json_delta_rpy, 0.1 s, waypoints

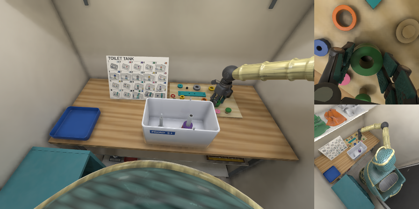R 818 -222 42, 0 -1 -100, 63 -77 1, 55. Base. Camera 126 19 704, 63 17 -75, 26 -97 0

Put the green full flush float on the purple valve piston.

{"arm": {"position": {"x": 0.0, "y": 0.5, "z": 6.6}, "rotation": {"roll": 0.3, "pitch": 0.0, "yaw": 0.0}, "grip": 0.40}, "base": {"forward": 0.0, "left": 0.0, "turn_left": -0.1}}
